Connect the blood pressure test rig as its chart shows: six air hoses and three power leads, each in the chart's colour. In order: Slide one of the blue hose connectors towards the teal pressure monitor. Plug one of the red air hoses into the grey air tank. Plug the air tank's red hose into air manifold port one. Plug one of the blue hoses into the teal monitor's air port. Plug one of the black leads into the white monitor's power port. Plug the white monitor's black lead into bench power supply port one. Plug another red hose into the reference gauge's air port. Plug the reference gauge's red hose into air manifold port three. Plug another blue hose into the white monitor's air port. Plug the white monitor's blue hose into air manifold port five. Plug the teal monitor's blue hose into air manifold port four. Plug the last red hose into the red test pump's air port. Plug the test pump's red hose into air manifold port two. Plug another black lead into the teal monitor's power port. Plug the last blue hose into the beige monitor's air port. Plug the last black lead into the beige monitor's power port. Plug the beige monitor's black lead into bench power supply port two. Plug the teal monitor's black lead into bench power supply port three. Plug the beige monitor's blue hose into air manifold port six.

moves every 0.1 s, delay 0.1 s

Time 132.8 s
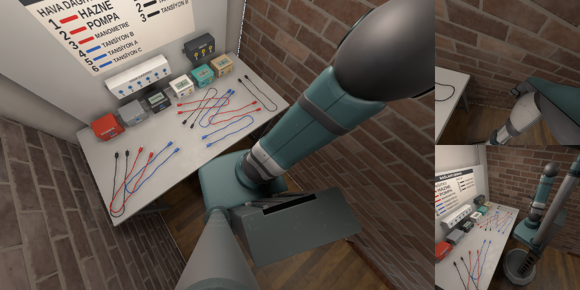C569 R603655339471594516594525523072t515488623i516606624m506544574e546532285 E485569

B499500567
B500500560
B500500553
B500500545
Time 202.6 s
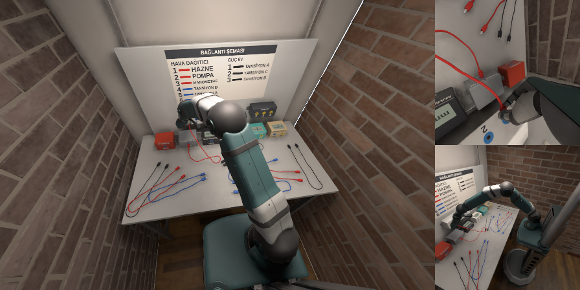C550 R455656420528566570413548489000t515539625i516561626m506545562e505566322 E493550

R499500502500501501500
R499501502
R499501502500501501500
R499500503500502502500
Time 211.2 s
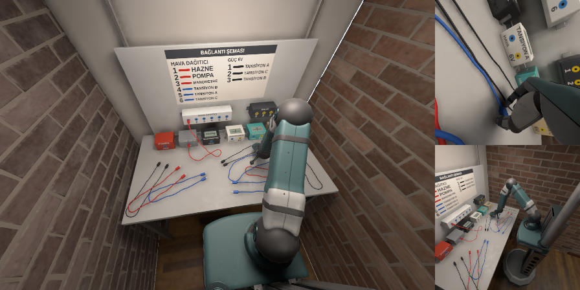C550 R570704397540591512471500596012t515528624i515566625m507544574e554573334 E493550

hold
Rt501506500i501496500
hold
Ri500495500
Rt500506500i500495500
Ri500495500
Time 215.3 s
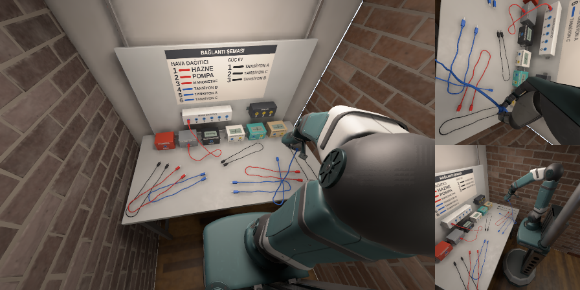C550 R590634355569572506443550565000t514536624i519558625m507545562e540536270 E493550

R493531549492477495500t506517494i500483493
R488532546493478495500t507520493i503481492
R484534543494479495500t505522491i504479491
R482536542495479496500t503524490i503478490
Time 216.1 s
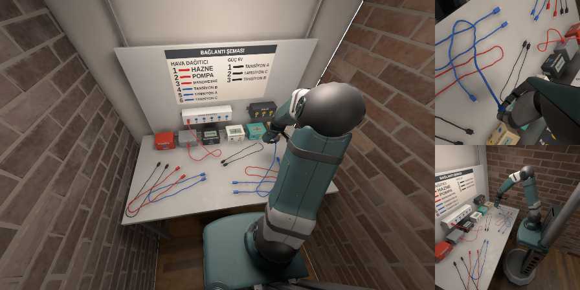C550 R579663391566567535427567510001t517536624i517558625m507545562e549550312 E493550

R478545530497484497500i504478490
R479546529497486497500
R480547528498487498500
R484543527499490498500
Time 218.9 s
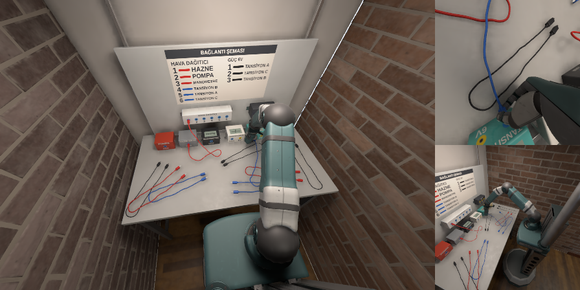C550 R565697423555566551432571481002t517535624i516559625m507545562e546581341 E493550

R501497503495495499500
R502497503499492498500t499512496i502489496
R502499503504491497500t499514495i502487495
R500499503507490496500t499517494i503484494
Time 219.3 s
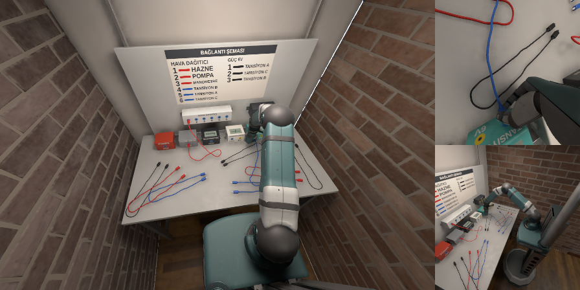C550 R565697424552567554436572473002t517535624i516559625m507545562e547581341 E493550

R500500502507491496500t499519493i503482493
R500500502505494498500t500521492i504479491
Rt499523491i504477490
hold
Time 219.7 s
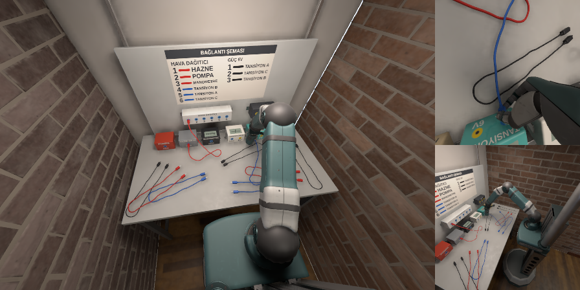C550 R565696424548560564442577472001t518536624i518559625m507545562e547579340 E493550

R499499502501500500500
hold
hold
hold
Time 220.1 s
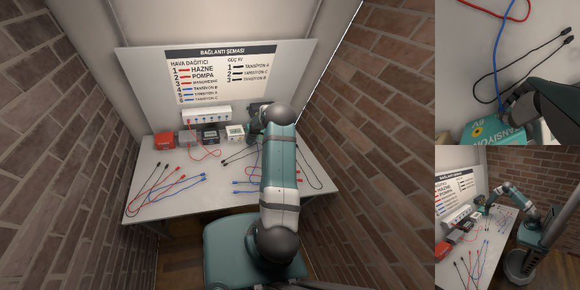C550 R565696424549560564442577473001t518536624i517558625m507545562e547579340 E493550

hold
R499500505502501500500t500527488i504473487
R499499507503502500500t501535481i506466480
R499498508503501500500t502536481i507465479
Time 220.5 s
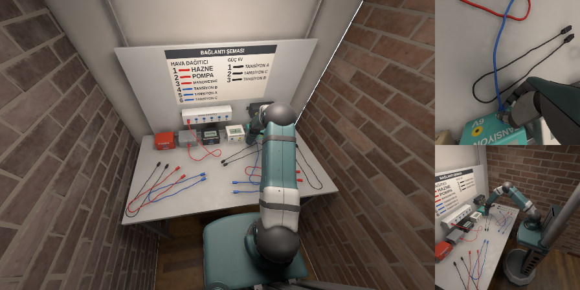C550 R565696425549559564441577475001t517536624i516558625m507545562e547579340 E493550

R500497509502501500500i507464479
R501497511
R501497512t501535481
R500497511
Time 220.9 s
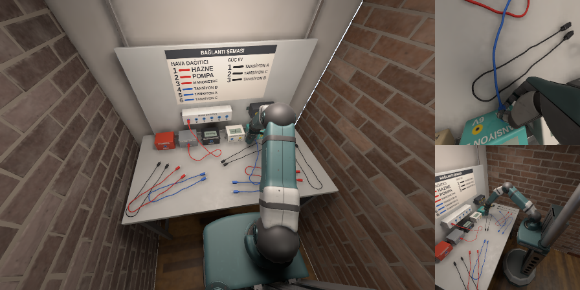C550 R565696426550559564441577476000t520538623i516560625m507545562e547580341 E493550

R500498510
Rt498532483i508462478
hold
R500499504
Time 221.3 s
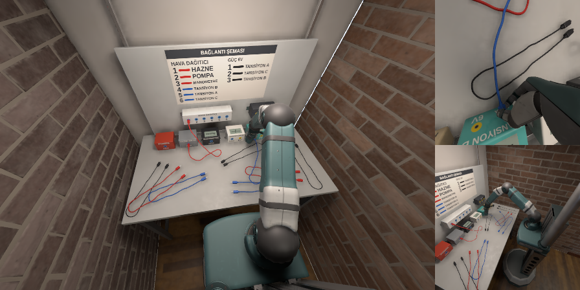C550 R565696427550559564441577476000t520539623i516560625m507545562e547581341 E493550

R499500501
R499501499
R500501497t497533482i508461476
hold
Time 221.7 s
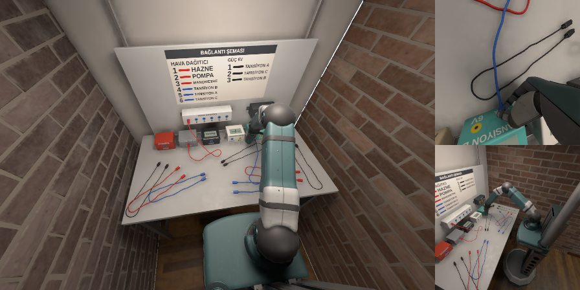C550 R565696426550558565441577477000t519538623i516559625m507545562e546580340 E493550

Rt497530485i508464479
R499500498t498533482i508461476
hold
Rt498526488i506469484
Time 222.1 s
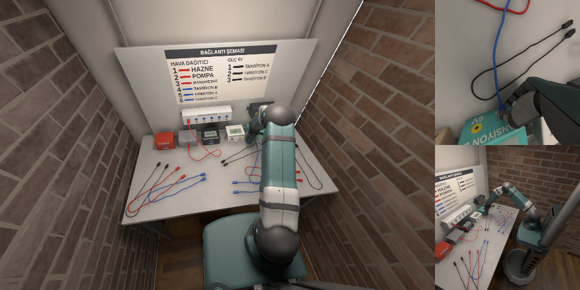C550 R565696426550558565441577477000t518538623i516559625m507545562e546580340 E493550

Rt499509497i502489496
R499500498t500499500i500501500
Rt500497500i500503500
Rt500496500i500505500
hold
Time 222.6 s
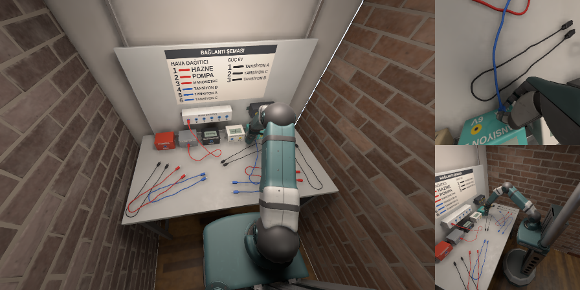C550 R564696426550558565441577477005t518534624i516563625m507545562e546580340 E493550

Ri500502500
Rt499497500m500499504
Rt498497500m500498507
Rm500499508
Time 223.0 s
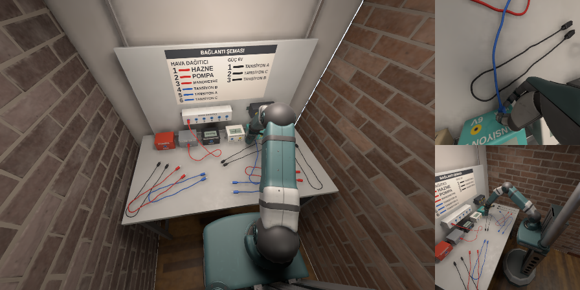C550 R564696426550558565441577476009t517531624i516565625m507544566e546580340 E493550

R500499499t498498501
R497493492500499500500m499500505
R492486483
R488475475501502502500
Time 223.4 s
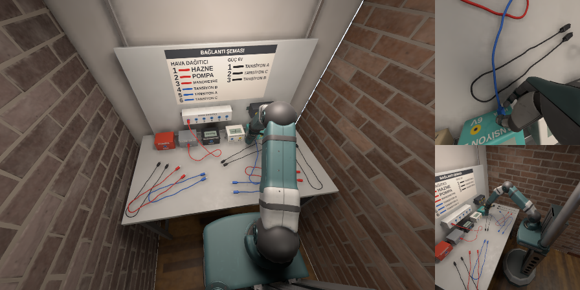C550 R563694422549558565441577476010t515529625i516565625m506543573e545575337 E493550

R485466470501506503500m500500501
R482459469502511506500
R479456470503515508500
R475456471504519511500
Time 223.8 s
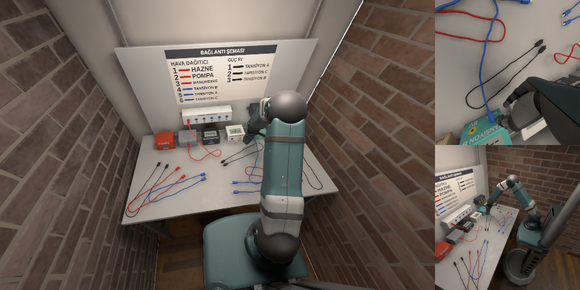C550 R555677409554559560433573488010t515529625i516565625m506543574e541559324 E493550

R472458472504523513500
R469465474505527516500
R466473477505530519500
R465483482505530520500
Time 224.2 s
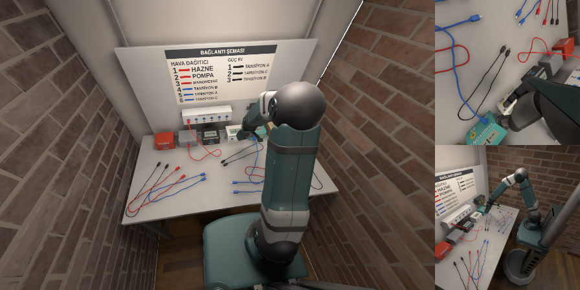C550 R543662397559568543420555522010t515529625i516565625m506543574e537547308 E493550

R465493487504530521500
R465503488503530522500
R466510487503529523500
R467517485503528523500
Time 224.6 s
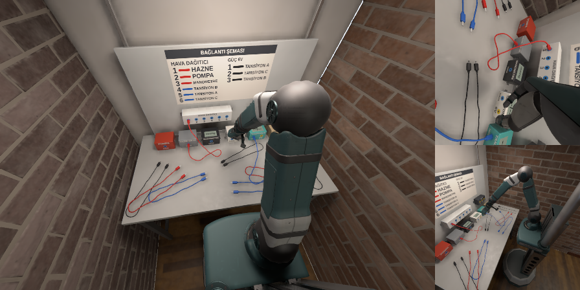C550 R528663391549584523424527560010t515529625i516565625m506543574e534545304 E493550

R469525483503527523500m500500501
R472536486502525522500
R476544490501521520500
R483546496501515514500
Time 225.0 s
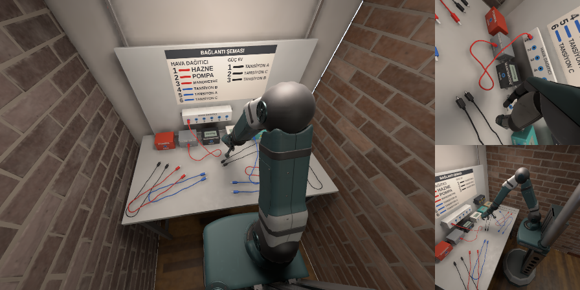C550 R516678385526596512446504584010t515529625i516565625m506543574e530550311 E493550

R490543501501508508500
R495532504
R497521503500501501500
R499510502
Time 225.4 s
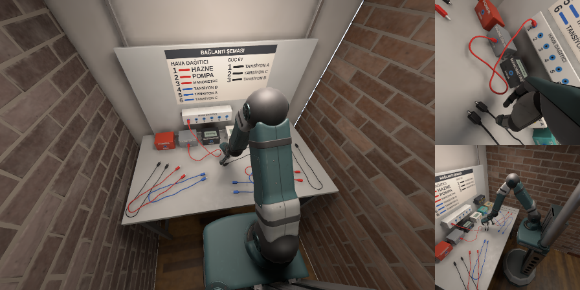C550 R513692385520597510453500588010t515529625i516565625m506543574e527559323 E493550

hold
hold
hold
R496503497503494497500i500501500
R492508495505488493500
